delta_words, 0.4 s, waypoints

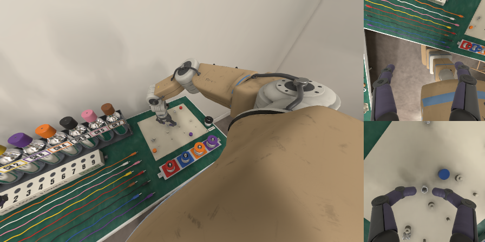R -96 644 495, 8 97 23, 95 0 -32, 30, tips 0 -23 130, 0 23 130. L -329 215 -36, 0 100 0, 65 0 76, 126, tips 0 75 146, 0 -74 147. Base. Head -49 51. Camera 663, 0 77 63, 100 0 0

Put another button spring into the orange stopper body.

R down 13 tipaway 0 close 18t500509500i500490500 L right 0 tipaway 0 B500500500
